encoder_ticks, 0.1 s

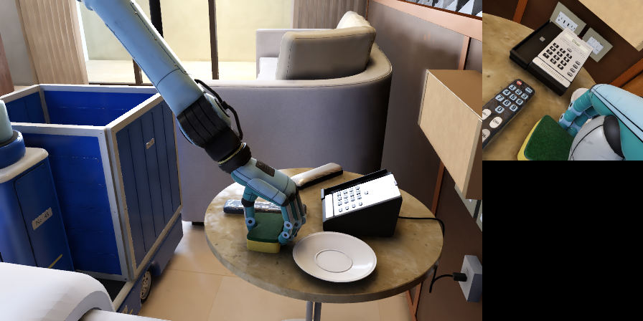R joints -80 18 55 67 -112 -9 100, 336 739 565, 0 0 -100, -8 100 0, 44, tips 20 18 149, 25 81 150, 4 80 149, -15 76 145, -33 77 130. Camera 1020 824 1013, -90 -19 -40, -20 98 -2
1142,2252,2679,2811,773,1942,3191,44,20,18,149,25,81,150,4,80,149,-15,76,145,-33,77,130

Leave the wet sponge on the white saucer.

1152,2273,2588,2861,716,1898,3204,29,18,26,148,25,79,149,5,79,148,-15,75,144,-33,77,130
